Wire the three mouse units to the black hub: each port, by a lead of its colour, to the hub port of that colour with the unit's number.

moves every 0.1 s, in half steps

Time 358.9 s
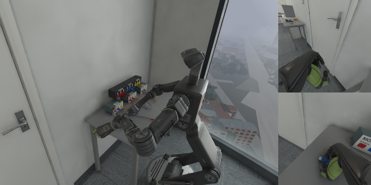C527 R465714492484591462407499538005t519532606i518560608m507544565r491541557l479540552e551646549 L442676434458577548576500565012t517472606i518434608m507456574r490459566l479461560e515619362

R556444523492500503500t499502499i501496498m500501498r499501499e534488570
R575442530490500503500t499503498i501495497e552496582
R581438533489500506500t500504498i501494497r499502499l500501499e562498582
R583440531487498506500t500505497i501493496
R583440531486498504500i501492496
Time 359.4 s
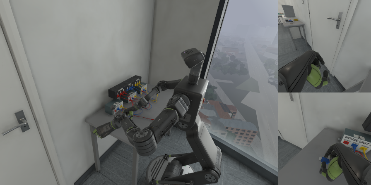C527 R483698500480587454408498538005t518532606i518560608m507545563r490542556l478542551e565644571 L442676434458577548576500565012t517472606i518434608m507456574r490459566l479461560e515619362

R583440531488500504500t501506496i502491495
R583440531488500504500t501507497
R583440533488500504500
R582442537488502504500
R579444544491506505500
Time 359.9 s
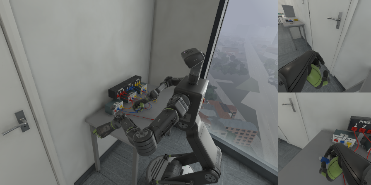C527 R504682510476580446408499539005t519532606i519560608m507545563r490543556l478542551e585639588 L442676434458577548576500565012t517472606i518434608m507456574r490459566l479461560e515619362

R566450553494518503500
R549460562496528501500
R531474562498534498500
R514484561502536498500
R504492558504536497500
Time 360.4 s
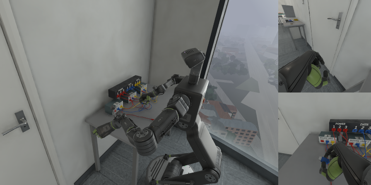C527 R515673527462579452421499562005t519532606i519560608m507545563r490543556l478542551e601636594 L442676434458577548576500565012t517472606i518434608m507456574r490459566l479461560e515619362

R499496555503536495500e494494501
R497496551503536495500t500505497i501492496e482486500
R495496551505536495500t499503498i500495497e478488499
R493498551505536495500t499502499
R493498551503536494500m500500501r500500501l500500501
